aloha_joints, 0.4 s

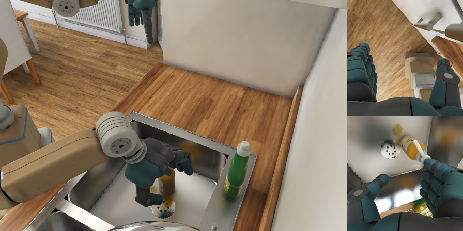R joints 8 48 97 -133 78 150, 531 -479 167, 40 2 -92, 72 61 33, 83, tips 0 -55 180, 43 54 183, 14 54 183, -14 54 183, -43 54 183. L joints 55 16 63 18 -116 100, 652 242 278, 0 0 -100, 0 -100 0, 156, tips 0 97 180, 43 -93 183, 14 -93 183, -14 -93 183, -43 -93 183. Torso joints 598. Camera 426 -864 812, 23 68 -70, 95 -31 0
[0.957, 0.275, 1.106, 0.318, -2.028, 1.739, 1.00, 0.000, 0.097, 0.180, 0.043, -0.093, 0.183, 0.014, -0.093, 0.183, -0.014, -0.093, 0.183, -0.043, -0.093, 0.183, 0.140, 0.843, 1.690, -2.313, 1.363, 2.610, 0.53, 0.000, -0.055, 0.180, 0.043, 0.054, 0.183, 0.014, 0.054, 0.183, -0.014, 0.054, 0.183, -0.043, 0.054, 0.183, 0.598]

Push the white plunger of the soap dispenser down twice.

[0.957, 0.276, 1.109, 0.319, -2.030, 1.739, 1.00, 0.000, 0.097, 0.180, 0.043, -0.093, 0.183, 0.014, -0.093, 0.183, -0.014, -0.093, 0.183, -0.043, -0.093, 0.183, 0.160, 0.856, 1.733, -2.337, 1.430, 2.647, 0.52, 0.000, -0.056, 0.180, 0.043, 0.051, 0.183, 0.014, 0.053, 0.184, -0.014, 0.052, 0.184, -0.043, 0.053, 0.184, 0.598]
